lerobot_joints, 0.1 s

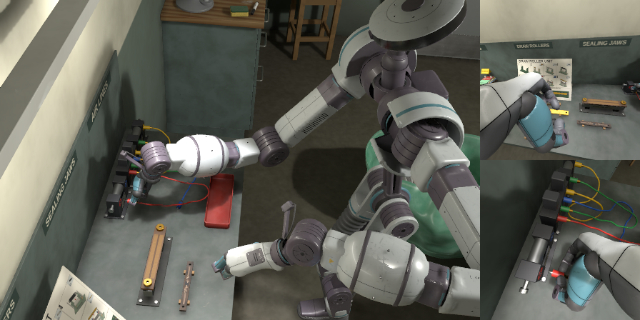R joints 48 -2 -22 73 -3 -101 133, 820 -46 59, 42 38 -82, -21 -84 -50, 0, tips 25 42 133, 27 70 135, 9 56 78. L joints 108 100 -100 128 75 -46 57, 521 434 336, 12 -42 -90, -96 -26 0, 11, tips 24 -36 133, 26 -80 135, 9 -55 93. Torso joints 554. Base. Camera 653 1235 1464, -11 -72 -68, -99 10 5
{"right_j1.pos": 47.8, "right_j2.pos": -1.9, "right_j3.pos": -21.8, "right_j4.pos": 73.0, "right_j5.pos": -3.4, "right_j6.pos": -101.3, "right_j7.pos": 133.0, "right_grip.pos": 0, "right_thumb_x.pos": 24.7, "right_thumb_y.pos": 42.4, "right_thumb_z.pos": 132.8, "right_index_x.pos": 27.4, "right_index_y.pos": 69.6, "right_index_z.pos": 135.2, "right_middle_x.pos": 8.7, "right_middle_y.pos": 56.3, "right_middle_z.pos": 78.1, "left_j1.pos": 108.5, "left_j2.pos": 99.8, "left_j3.pos": -100.0, "left_j4.pos": 127.5, "left_j5.pos": 74.9, "left_j6.pos": -46.5, "left_j7.pos": 57.0, "left_grip.pos": 10, "left_thumb_x.pos": 23.6, "left_thumb_y.pos": -35.7, "left_thumb_z.pos": 132.7, "left_index_x.pos": 25.9, "left_index_y.pos": -80.5, "left_index_z.pos": 135.3, "left_middle_x.pos": 8.9, "left_middle_y.pos": -54.7, "left_middle_z.pos": 92.5, "t1.pos": 553.6, "forward.pos": 0.0, "left.pos": 0.0, "turn_left.pos": 0.0}

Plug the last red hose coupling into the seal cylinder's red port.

{"right_j1.pos": 50.7, "right_j2.pos": -1.5, "right_j3.pos": -23.2, "right_j4.pos": 68.5, "right_j5.pos": 0.2, "right_j6.pos": -102.4, "right_j7.pos": 134.1, "right_grip.pos": 0, "right_thumb_x.pos": 27.1, "right_thumb_y.pos": 55.9, "right_thumb_z.pos": 126.8, "right_index_x.pos": 29.8, "right_index_y.pos": 57.6, "right_index_z.pos": 129.1, "right_middle_x.pos": 8.8, "right_middle_y.pos": 56.2, "right_middle_z.pos": 77.6, "left_j1.pos": 108.4, "left_j2.pos": 99.7, "left_j3.pos": -100.2, "left_j4.pos": 127.5, "left_j5.pos": 74.8, "left_j6.pos": -46.4, "left_j7.pos": 57.1, "left_grip.pos": 10, "left_thumb_x.pos": 23.8, "left_thumb_y.pos": -35.1, "left_thumb_z.pos": 132.8, "left_index_x.pos": 25.9, "left_index_y.pos": -80.9, "left_index_z.pos": 135.3, "left_middle_x.pos": 8.9, "left_middle_y.pos": -54.7, "left_middle_z.pos": 92.7, "t1.pos": 554.3, "forward.pos": 0.1, "left.pos": -0.1, "turn_left.pos": 0.0}
